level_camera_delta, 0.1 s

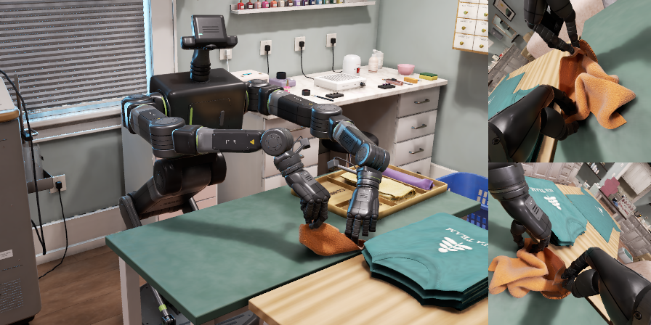R 178 646 1344, 0 100 0, 79 0 -61, 0, tips 14 37 125, 24 48 125, 6 50 124, -10 43 56, -22 42 51. L 297 723 1408, -1 100 -3, 34 3 94, 20, tips 15 -29 125, 24 -65 125, 7 -63 125, -10 -40 66, -21 -39 59. Base. Camera 738, 0 34 94, 100 -1 0

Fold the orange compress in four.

R500500500t507545473i493480489m499484489r500500500l501499501 L499505497501500500491t500494499i500504500m500504500r500500500l500500500 B500500500
